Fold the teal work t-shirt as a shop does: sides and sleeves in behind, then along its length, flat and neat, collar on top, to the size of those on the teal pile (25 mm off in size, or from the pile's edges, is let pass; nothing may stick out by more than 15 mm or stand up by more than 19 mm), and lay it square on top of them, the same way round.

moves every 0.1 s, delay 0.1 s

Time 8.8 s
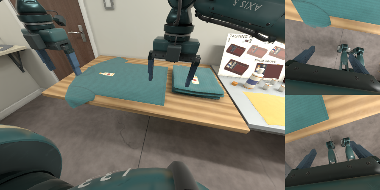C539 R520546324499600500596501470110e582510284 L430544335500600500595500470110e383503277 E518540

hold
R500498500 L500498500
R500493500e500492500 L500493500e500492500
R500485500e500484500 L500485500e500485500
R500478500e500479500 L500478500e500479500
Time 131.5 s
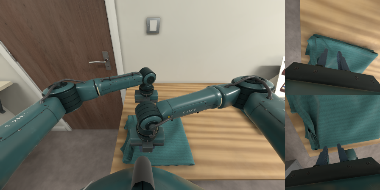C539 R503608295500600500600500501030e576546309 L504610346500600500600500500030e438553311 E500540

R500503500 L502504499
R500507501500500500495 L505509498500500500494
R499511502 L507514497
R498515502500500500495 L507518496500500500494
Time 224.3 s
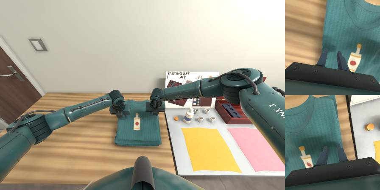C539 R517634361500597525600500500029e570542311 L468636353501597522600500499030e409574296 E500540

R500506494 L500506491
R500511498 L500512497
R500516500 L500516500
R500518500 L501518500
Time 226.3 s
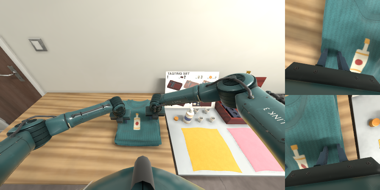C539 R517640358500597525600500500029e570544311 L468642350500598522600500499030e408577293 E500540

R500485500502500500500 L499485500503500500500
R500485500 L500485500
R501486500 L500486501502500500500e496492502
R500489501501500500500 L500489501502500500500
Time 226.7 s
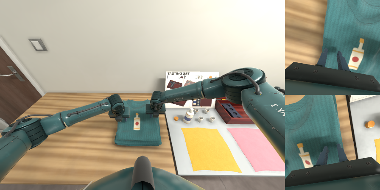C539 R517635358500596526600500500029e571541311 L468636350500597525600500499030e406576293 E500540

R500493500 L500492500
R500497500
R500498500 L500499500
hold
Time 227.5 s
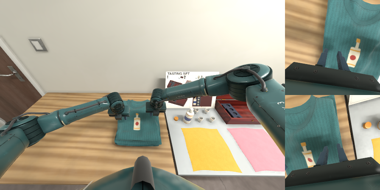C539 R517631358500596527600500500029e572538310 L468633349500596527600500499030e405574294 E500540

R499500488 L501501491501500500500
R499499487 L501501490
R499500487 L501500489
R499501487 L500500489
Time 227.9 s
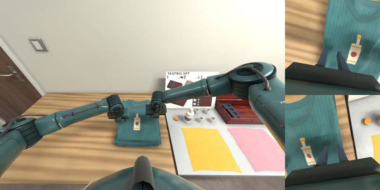C539 R517631352500596527600500500029e573537310 L468633345500596528600500499030e403575292 E500540

R499500487 L500501489
R500500490 L500501491
R500500493 L500500494
hold
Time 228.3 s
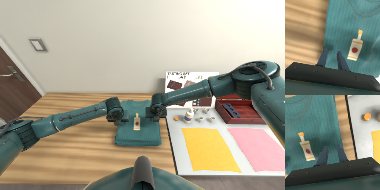C539 R517631348500596527600500500029e574536310 L468633341500596528600500499030e402575291 E500540

hold
hold
R500503500 L501503500499500500500
R500506501499500500500 L501506500498500500500
R500510502497500500500 L501510501496500500500
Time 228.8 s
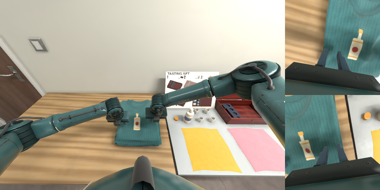C539 R517632347500596527600500500029e574537310 L469634341500596527600500499030e403576291 E500540

R499513502496500500500 L501513501495500500500
R499515501496500500500 L501515500495500500500
R500515500496500500500 L501515499495500500500
R500515499 L501514499
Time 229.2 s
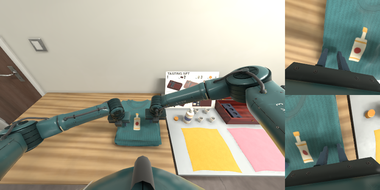C539 R516637348500598522600500500029e572542310 L469639341500598520600500499030e405577291 E500540

R500514500 L500513500
R500511500 L499511500
R500507500 L500508500
R501505500 L500505500
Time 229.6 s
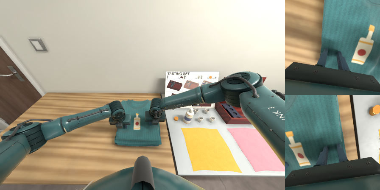C539 R516642348500598520600500500029e571544311 L469644341500598519600500499030e406579291 E500540

L500505500499500500500
hold
hold
hold
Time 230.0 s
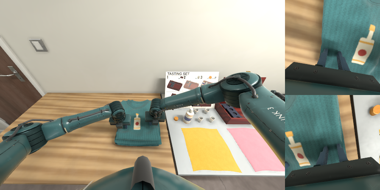C539 R516642349500598521600500500029e571545311 L469644341501598518600500499030e406579291 E500540

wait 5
R501500500 L500500500
R501495500 L499495500
R500489500e501489500 L499489500e497492504
R500483500 L500483500
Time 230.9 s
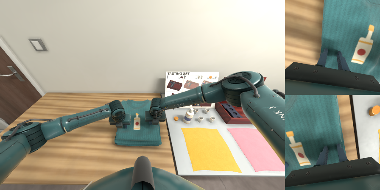C539 R516640348500598520600500500029e572542310 L469641341500598518600500499030e406577291 E500540

R500485499 L500484499
R500490497499500500500 L500490497
R500495489 L501495492499500500500
R501496483499500500500 L502497486
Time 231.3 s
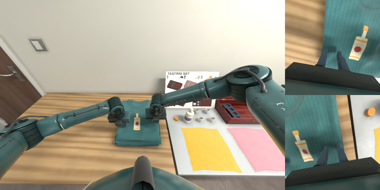C539 R516635347500598520600500500029e573539310 L469637340500598518600500499030e405576292 E500540

R501498481499500500500 L502498483499500500500
R500500483498500500500 L501500485
R500506489 L500507492
R500512496 L500513497499500500500
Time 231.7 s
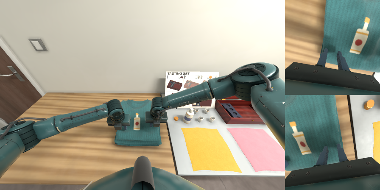C539 R517634340500598518600500500029e575537310 L470636334501599517600500499030e403576291 E500540

R500517499 L500517500
R500517500e499516500 L500517500
R500514500e499516500 L500514500
R500510500e501514499 L500510500
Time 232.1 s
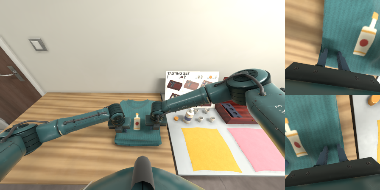C539 R517641339500598517600500500029e574542310 L470643333500599516600500499030e404578289 E500540

hold
L500505500
hold
R500504500
hold
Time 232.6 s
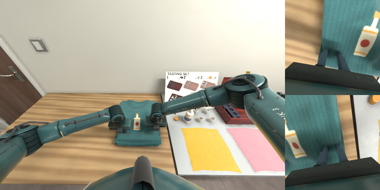C539 R517643339500598518600500500029e575545310 L470644334501599516600499499030e404579290 E500540

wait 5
R500499500 L500500500
R500493500 L500494500
R500487501 L500487500
R500482500 L500482499
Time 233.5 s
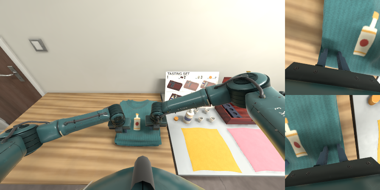C539 R517639339500598518600500500029e576543309 L470641333501599516600500499030e404578289 E500540

R500485497 L500485497
R500491492499500500500 L500491495
R499495484 L501495489499500500500
R499497479499500500500 L501498485
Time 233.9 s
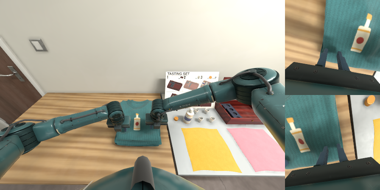C539 R516635335500599517600500500029e577540309 L470637331501599516600499499030e402577289 E500540

R499503483 L501504487499500500500
R500510492499501500500 L500510494
R500517498 L500516499
R500519500499500500500 L500519500
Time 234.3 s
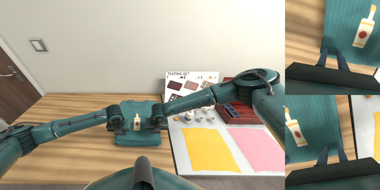C539 R516638331500599516600500499029e577542309 L470640328501599515600500499030e402579288 E500540

R500516499 L501516500
R500511500 L500511500
R500506500
L500505499499500500500
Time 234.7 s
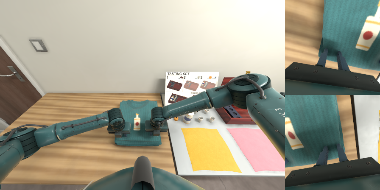C539 R516643331500599516600500499029e576545310 L470644328501599515600499499030e403581288 E500540

R500504500
hold
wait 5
R500501500500500500500 L500502500500500500500
R500498500501500500500 L500499500501500500500
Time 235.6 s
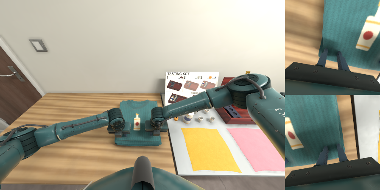C539 R516643331500599516600500499029e576545310 L470644328500599515600500499030e403581288 E500540

R500493500502500500500 L500494499502500500500e497496502
R500488500503500500500 L500489499503500500500
R500486500503500500500 L500486500503500500500
R500485500503500500500 L500485501503500500500
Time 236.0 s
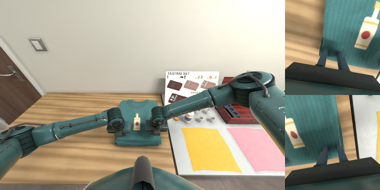C539 R516639331500598518600500500029e577543309 L470641327500598518600500499030e401579288 E500540

R500486500503500500500 L500485500504500500500
R500486501503500500500 L500486500504500500500
R500489500503500500500 L500489500
R500492500e499492500 L500493500501500500500
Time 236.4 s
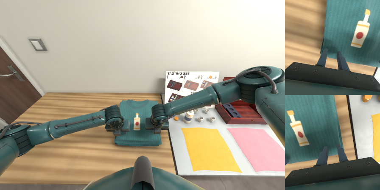C539 R516633331500597523600500500029e579539309 L470635327501597523600500499030e400577288 E500540

L500497500501500500500
hold
R500500500
hold
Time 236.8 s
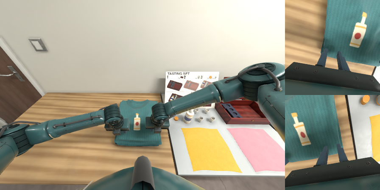C539 R516631331500597524600500499029e579537309 L470633327500597524600500499030e400577288 E500540

R500500499500500500511 L501500499500500500510
R499500493 L507500496
R498500486500500500521 L513500493500500500516
R498500483 L516500491
R498501484 L514500491
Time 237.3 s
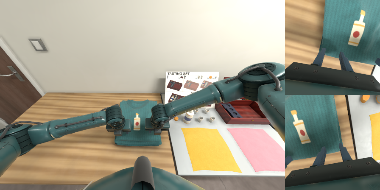C539 R516631328500597524600500499046e579537309 L473633326501597524600500499049e402578288 E500540

R499501490 L509501494
R500500496 L503501498
hold
R500500500
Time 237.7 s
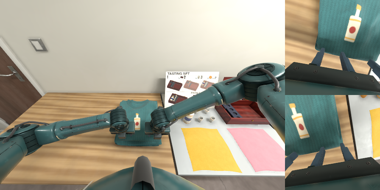C539 R516631323500597524600500499050e579537309 L477633323500597524600500499049e404579290 E500540

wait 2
R499503500499500500500 L498502501499500500500
R498506501498500500500 L497505501498500500500
R497510502496500500500 L495510502496500500500
R496512502495500500500 L494513502495500500500
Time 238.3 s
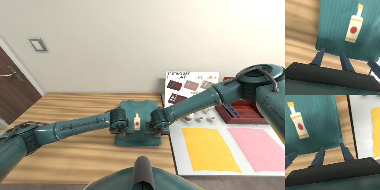C539 R515633324500598522600500499050e578538309 L476634324500598522600500499049e404579289 E500540

R497514501495500500500 L495514502495500500500
R498514500495500500500 L497514500495500500500
R499515500496500500500 L499515499496500500500
R499514500 L500514500
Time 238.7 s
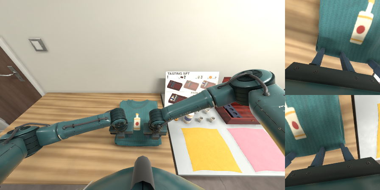C539 R514639324500599514600500499050e576543310 L474641324500599514600500500049e405581288 E500540

R500512500 L500512500e501501500
R500508500 L500508500
L500506500
R501504499
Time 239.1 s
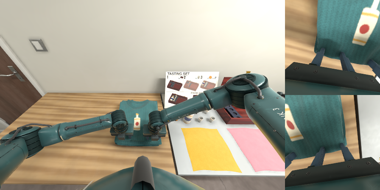C539 R514642325500599514600500499050e575545310 L474644325500599514600500499049e405581289 E500540

hold
R501503499
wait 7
R501497499 L499498499
R501490499 L499491499
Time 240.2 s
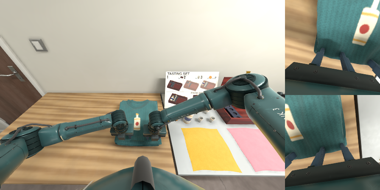C539 R514642325500599514600500499050e575545310 L474644325501599514600500499050e405581289 E500540

R500483500 L500484500
R500479501500500500503 L500480501500500500508
R500483503 L500483505501500500500
R500490506501500500505 L499489511502500500516
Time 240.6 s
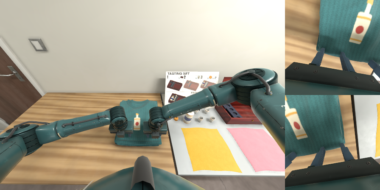C539 R514634325500599514600500499053e577540310 L474636325500599514600500499057e404579290 E500540

R499494511 L499494520
R499495514501500500500 L499496526502500500508
R499496517 L500496531502500500500
R499498518501500500503 L500497534502500500506
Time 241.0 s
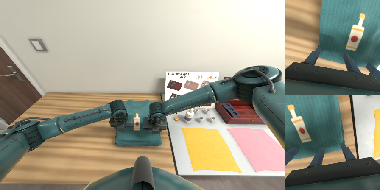C539 R513632329500599515600500499055e577539309 L474634333500599517600500499074e405577291 E500540

R499499517501500500500 L500498533502500500500
R499500515501500500500 L501498531503500500500e510493510
R498500514501500500500e493499502 L502499528503500500500
R498500513501500500500 L502500527503500500503
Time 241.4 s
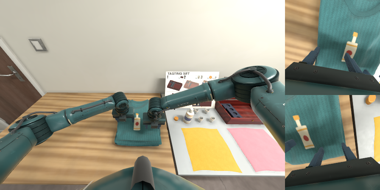C539 R513632337500599516600500499058e575539310 L474634349500598520600500499080e411574297 E500540

R499501513502500500500 L502501527503500499500
R499502512501500500503 L502502527503500500500
R498502512501500500500 L502501527503500500500
R498503512501500500500 L502502526503500500500
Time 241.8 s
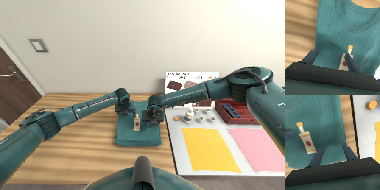C539 R512633342500598518600500499061e573540310 L475635360500597524600500499083e417574300 E500540

R498503509501500500500 L501502521
R498502506 L502502514502500500500
R499501503 L501501507
hold
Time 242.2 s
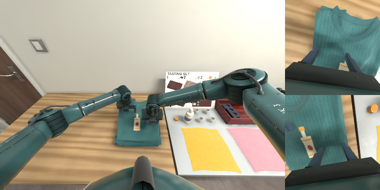C539 R512634345500598519600500499061e571542311 L476636367500596526600500499083e421573301 E500540

hold
hold
R500502500 L500503500
R500505500 L500505500
R500509500 L500508500
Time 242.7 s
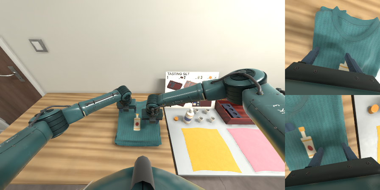C539 R512634345500598519600500499061e571542311 L475636367500596527600500499083e421573301 E500540

R500511500 L500511500
R500512500 L500513500
R500512500 L500512500
R501512500500500500497 L501511500
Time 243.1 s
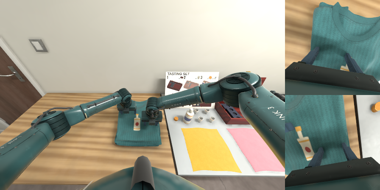C539 R511639345500598519600500499061e570545311 L475641367500596527600500499083e422575300 E500540

R501511500500500500509 L500511500
R500509500 L500510500
R500507500 L500508500
R500506499
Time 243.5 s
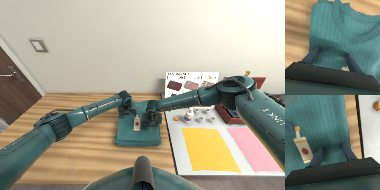C539 R512643346500598519600500499059e569548311 L476644367501596527600500499083e424577300 E500540

hold
hold
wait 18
R500502500501500500500 L499503500
R500499500 L499500500
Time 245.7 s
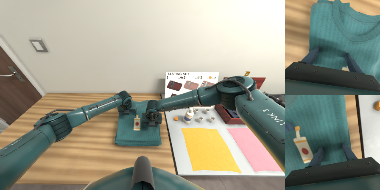C539 R511643346500598520600500499059e570547311 L476644367501596527600500499083e423577300 E500540

R501494500502500499500 L499495500500499500500
R500489500503500499500 L500489500501500500500
R500485500504500500500 L500485500502500500500
R500484500505500500500 L500484500502500501500
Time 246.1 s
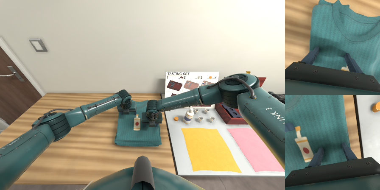C539 R512640345500597523600500499060e570545311 L475642367501596527600499499083e422576300 E500540

R500485500505500500500 L499485500502500501500
R500486500504500500500 L500485500502500500500e493492503
R500488500503500500500 L500488500
R500491500 L500492500
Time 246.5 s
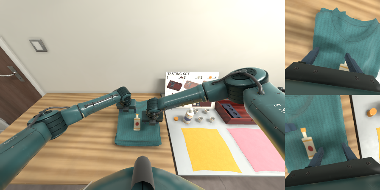C539 R512633345500596529600500499060e572540311 L475635367500595530600500499083e420573300 E500540

hold
hold
hold
L500500500
R500500499 L500500498
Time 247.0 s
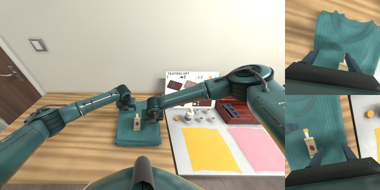C539 R512631345500595530600500499060e573539310 L475632367500595531600500499083e419572301 E500540

R501499491 L499499490
R503498481501500500500e503492499 L497498481
R504497476e505492499 L496497476
R503497477 L496498478
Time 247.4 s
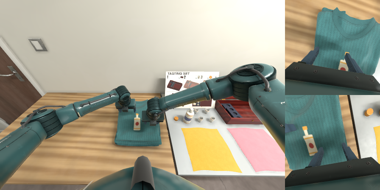C539 R512630341500595531600500499060e574537310 L475632363500595530600500499083e416573299 E500540

R502498486 L498499487
L499501495
hold
L500500500
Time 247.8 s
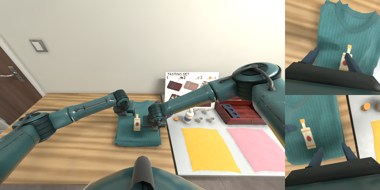C539 R513630335500595531600500499060e575537310 L474632357500595531600500499083e412574297 E500540

R500498500499500500500 L500498499
R500498500498500500500 L501498495498500500500
R500500499496500500500 L501500490496500500500
R500503499493500500500 L502503484493500500500
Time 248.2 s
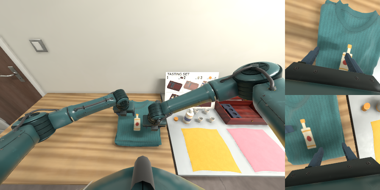C539 R513630335500596529600500499060e576537310 L474632355501596529600500499083e412574297 E500540

R500505498490500500500 L502505480490500500500
R500506498489500500500 L503506480489500500500
R500507497489500500500 L502507483489500500500
R500509497489500500500 L501509487489500500500
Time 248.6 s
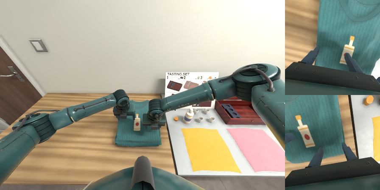C539 R513632334500599515600500499060e575539310 L475634347500599515600500500083e413575297 E500540

R500510498489500500500 L501510491489500500500
R500513499493500500500 L501513495493500500500
R501516500497500500500 L500515499496500500500
R500517499498500500500 L500517500
